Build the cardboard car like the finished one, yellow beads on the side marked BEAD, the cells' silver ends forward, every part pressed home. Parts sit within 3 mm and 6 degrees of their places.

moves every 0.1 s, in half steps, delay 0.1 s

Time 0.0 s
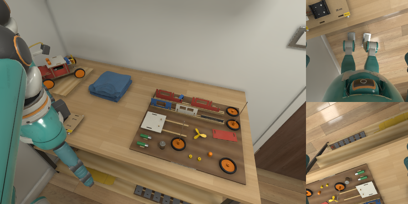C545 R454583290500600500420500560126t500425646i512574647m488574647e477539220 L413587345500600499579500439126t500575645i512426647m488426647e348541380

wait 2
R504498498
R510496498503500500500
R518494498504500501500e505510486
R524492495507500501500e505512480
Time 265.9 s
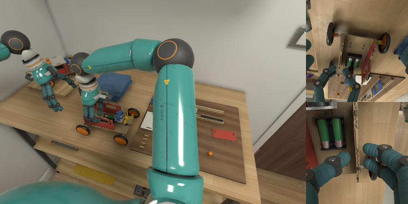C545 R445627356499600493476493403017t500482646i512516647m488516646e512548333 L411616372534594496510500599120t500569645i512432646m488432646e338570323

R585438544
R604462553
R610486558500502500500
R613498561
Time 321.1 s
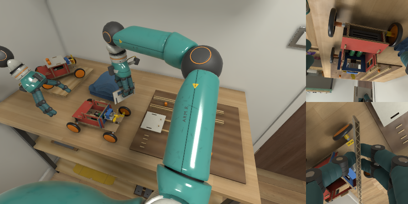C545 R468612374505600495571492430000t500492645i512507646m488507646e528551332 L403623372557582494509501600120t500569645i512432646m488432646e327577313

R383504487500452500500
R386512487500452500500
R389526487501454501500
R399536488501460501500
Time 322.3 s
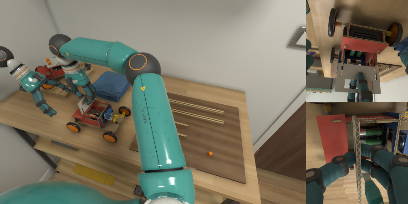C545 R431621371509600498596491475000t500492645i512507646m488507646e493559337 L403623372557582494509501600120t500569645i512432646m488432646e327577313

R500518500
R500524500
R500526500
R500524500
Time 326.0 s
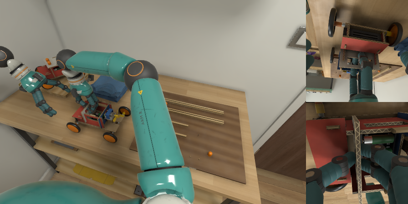C545 R431634371509599495596490474000t500492645i512507646m488507646e492566339 L403623372557582494509501600120t500569645i512432646m488432646e327576313

hold
hold
hold
hold
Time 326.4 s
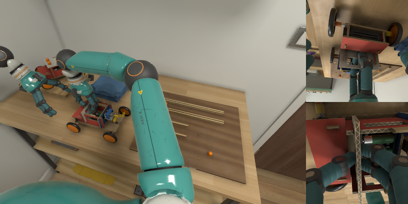C545 R431634371509599495596490474000t500492645i512507646m488507646e492566339 L403623372557582494509501600120t500569645i512432646m488432646e327576313

hold
hold
hold
hold
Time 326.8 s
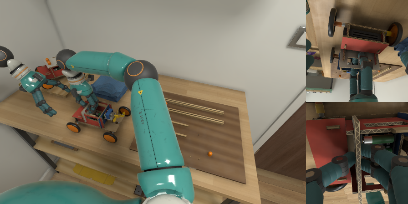C545 R431634371509599495596490474000t500492645i512507646m488507646e492566339 L403623372557582494509501600120t500569645i512432646m488432646e327576313

hold
hold
hold
hold
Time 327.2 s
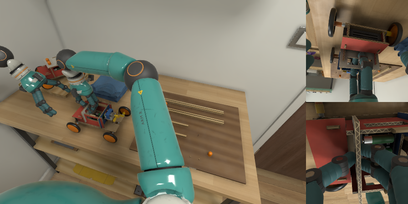C545 R431634371509599495596490474000t500492645i512507646m488507646e492566339 L403623372557582494509501600120t500569645i512432646m488432646e327576313

hold
hold
hold
hold
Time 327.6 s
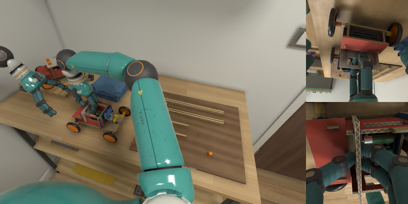C545 R431634371509599495596490474000t500492645i512507646m488507646e492566339 L403623372557582494509501600120t500569645i512432646m488432646e327576313

hold
hold
hold
hold
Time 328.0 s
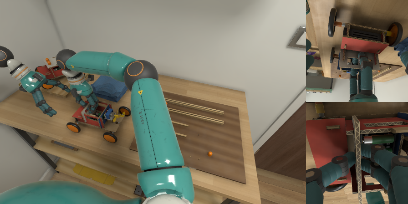C545 R431634371509599495596490474000t500492645i512507646m488507646e492566339 L403623372557582494509501600120t500569645i512432646m488432646e327576313

hold
hold
hold
Ri500487494m500489496
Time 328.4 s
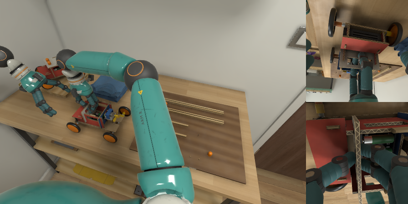C545 R431634371509599495596490474000t500492645i512507646m488507646e492566339 L403623372557582494509501600120t500569645i512432646m488432646e327576313

hold
hold
hold
hold
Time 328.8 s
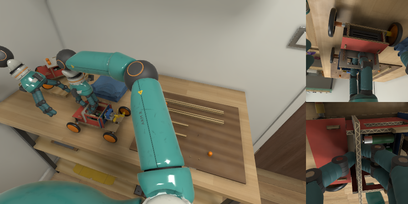C545 R431634371509599495596490474000t500492645i512507646m488507647e492566339 L403623372557582494509501600120t500569645i512432646m488432646e327576313

hold
hold
hold
hold
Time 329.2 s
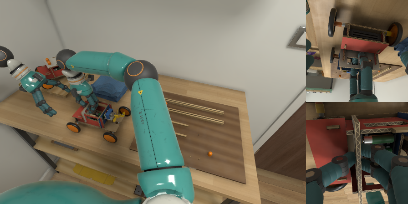C545 R431634371509599495596490474000t500492645i512507646m488507647e492566339 L403623372557582494509501600120t500569645i512432646m488432646e327576313

hold
hold
hold
hold
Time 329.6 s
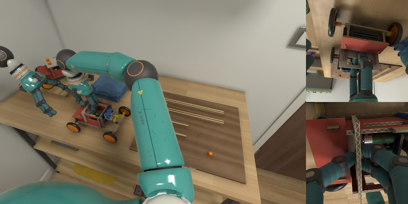C545 R431634371509599495596490474000t500492645i512507646m488507647e492566339 L403623372557582494509501600120t500569645i512432646m488432646e327576313

hold
hold
hold
Rm500488494
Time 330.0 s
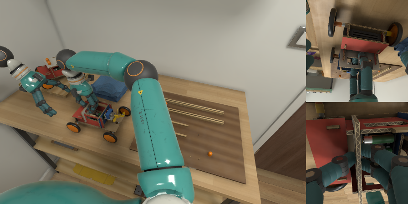C545 R431634371509599495596490474000t500492645i512507646m488507647e492566339 L403623372557582494509501600120t500569645i512432646m488432646e327576313

hold
hold
hold
hold
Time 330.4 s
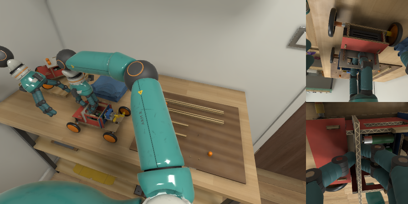C545 R431634371509599495596490474000t500492645i512507646m488507646e492566339 L403623372557582494509501600120t500569645i512432646m488432646e327576313

hold
hold
hold
hold
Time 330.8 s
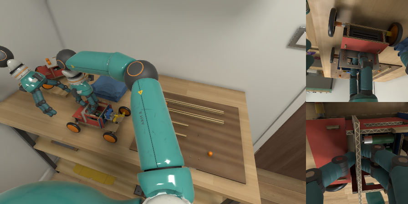C545 R431634371509599495596490474000t500492645i512507646m488507646e492566339 L403623372557582494509501600120t500569645i512432646m488432646e327576313

Rt500512494i500490495m500491496
Rt500505498i500496499m500496499
Rt500499500i500501500m500501500
Rt500498500i500502500m500502500
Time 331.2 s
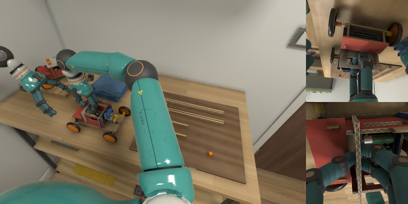C545 R431634371509599495596490474000t500491645i512508646m488508647e492566339 L403623372557582494509501600120t500569645i512432646m488432646e327576313

Rt500497500i500503500m500503500
Rt500496500i500504500m500504500
Rt500496500
Rt500496500
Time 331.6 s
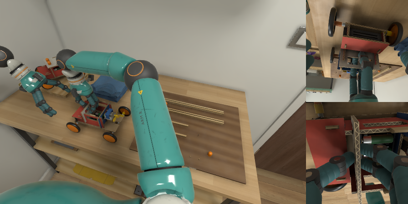C545 R431634371509599495596490474005t500489645i512511647m488511647e492566339 L403623372557582494509501600120t500569645i512432646m488432646e327576313

hold
hold
R500498500t500498501
R500484500
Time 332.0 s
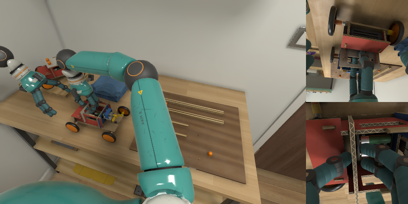C545 R431634371509599495596490474010t500485645i512513647m488513647e492566339 L403623372557582494509501600120t500569645i512432646m488432646e327576313

R500466500
R500456500t500501500i500501500m500501500
R499456499t500498500i500504500m500504500
R492462500501500501500t500490500i500512500m500513500
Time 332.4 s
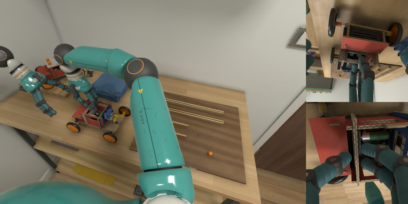C545 R431628371509599495596490474012t500484645i512513647m488513647e492563339 L403623372557582494509501600120t500569645i512432646m488432646e327576313

R485472502t500489500i500512500
R473488505503500503500i500509500m500509500
R468500508504500504500t500496500
R476504505
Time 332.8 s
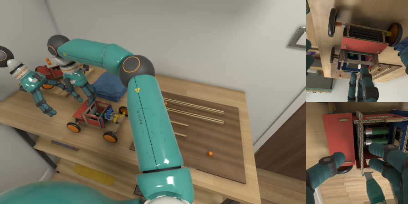C545 R428622371508600496596492474033t500474645i512524647m488525647e489561337 L403623372557582494509501600120t500569645i512432646m488432646e327576313

hold
hold
hold
hold
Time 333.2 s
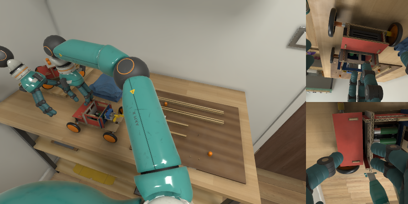C545 R425623372507600497596493474036t500473645i512526647m488526647e486562337 L403623372557582494509501600120t500569645i512432646m488432646e327576313

hold
hold
hold
hold
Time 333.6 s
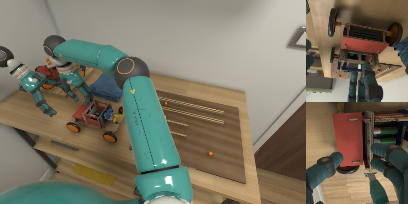C545 R425623372507600497596493474037t500473645i512526647m488526647e486562337 L403623372557582494509501600120t500569645i512432646m488432646e327576313

R500514500
R500528500
R500532500
R500524500
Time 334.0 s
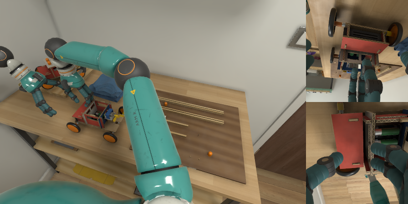C545 R425626372507600497596493474037t500473645i512526647m488526647e486564337 L403623372557582494509501600120t500569645i512432646m488432646e327576313

R500514500
R500508500
R500484500i500501501
R500462500i500502501m500501501
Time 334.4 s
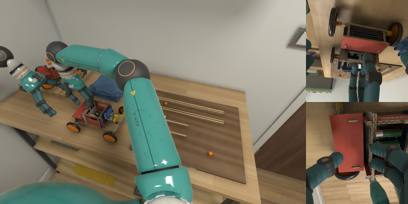C545 R425628372507600497596493474036t500473645i512525646m488526646e486565338 L403623372557582494509501600120t500569645i512432646m488432646e327576313

R500464500i500501500
R499484499
hold
hold
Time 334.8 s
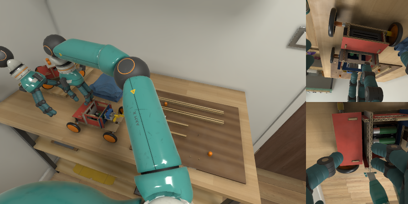C545 R425622372507600497596493474037t500473645i512527647m488527647e486562337 L403623372557582494509501600120t500569645i512432646m488432646e327576313

hold
hold
hold
hold
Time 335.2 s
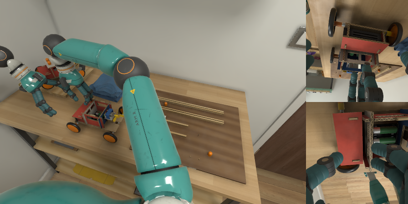C545 R425622372507600497596493474037t500473645i512527647m488527647e486562337 L403623372557582494509501600120t500569645i512432646m488432646e327576313

hold
hold
hold
hold
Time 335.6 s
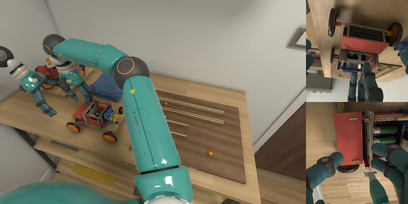C545 R425622372507600497596493474037t500473645i512527647m488527647e486562337 L403623372557582494509501600120t500569645i512432646m488432646e327576313

hold
hold
hold
R549488515501504501500t500504500i500496500m500495500
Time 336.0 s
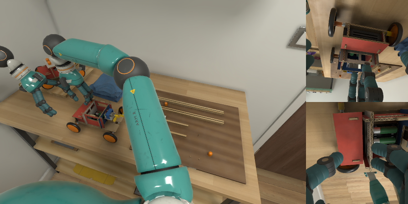C545 R425622372507600497596493474037t500473645i512527647m488527647e486562337 L403623372557582494509501600120t500569645i512432646m488432646e327576313

R599476529501508501500t500505500i500495500m500494500
R623472535500510503500t500505500i500495500m500494500e606474506
R620478535500510503500t500501500i500498500m500499499e599480499
R619484534501510501500t500509497i500493498m500492497e595486495
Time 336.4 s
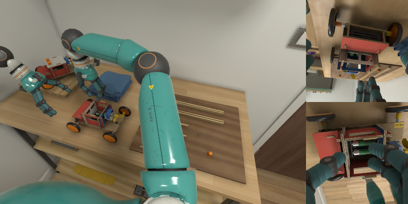C545 R441618377505600498595494469028t500477645i512523647m488521647e502558338 L403623372557582494509501600120t500569645i512432646m488432646e327576313

R619492534501510501500t500502500i500497500m500499500
R620498535499510501500t500507498i500495499m500495499
R620500535499510501500t500498501i500501501m500502501
R620504535501510501500
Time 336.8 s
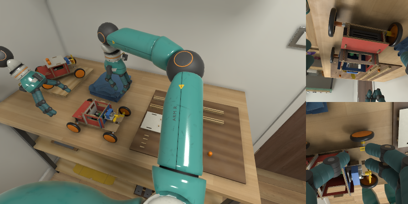C545 R467616385503600498593496462019t500482644i512518646m488518646e522557336 L403623372557582494509501600120t500569645i512432646m488432646e327577313

R617510535501510501500
R612532533501510501500t500498501
R603554530501508501500e553526490
R593574526501508501500e544530494
